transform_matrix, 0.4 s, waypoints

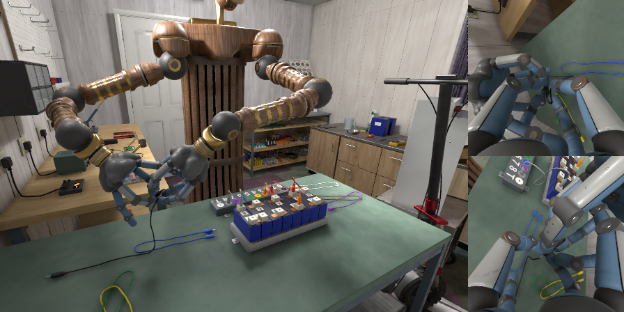R 580 -375 175, 20 68 -71, 96 -28 -1, 6, tips 0 -13 162, 116 0 177, 0 13 161, -116 0 177. L 584 -362 200, -20 -68 -71, -54 68 -50, 30, tips 0 25 179, 25 0 179, 0 -25 179, -25 0 179. Base. Camera 1236 -364 529, -89 32 -33, 34 94 1
right matrix: 0.206 0.959 0.196 0.580 0.680 -0.285 0.676 -0.375 0.703 -0.006 -0.711 0.175; gripper: 0.006; thumb: 0.000 -0.013 0.162; index: 0.116 0.000 0.177; middle: 0.000 0.013 0.161; ring: -0.116 0.000 0.177
left matrix: -0.817 -0.543 -0.196 0.584 -0.286 0.676 -0.679 -0.362 0.501 -0.499 -0.707 0.200; gripper: 0.030; thumb: 0.000 0.025 0.179; index: 0.025 0.000 0.179; middle: 0.000 -0.025 0.179; ring: -0.025 0.000 0.179
base: 0.000 0.000 0.000

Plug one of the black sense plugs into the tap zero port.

right matrix: 0.205 0.959 0.197 0.580 0.678 -0.284 0.678 -0.375 0.706 -0.005 -0.708 0.176; gripper: 0.000; thumb: 0.000 -0.004 0.155; middle: 0.000 0.000 0.151
left matrix: -0.816 -0.543 -0.197 0.584 -0.286 0.677 -0.678 -0.362 0.502 -0.497 -0.708 0.200; gripper: 0.028; thumb: 0.000 0.022 0.179; index: 0.023 0.000 0.179; middle: 0.000 -0.022 0.179; ring: -0.021 0.000 0.179
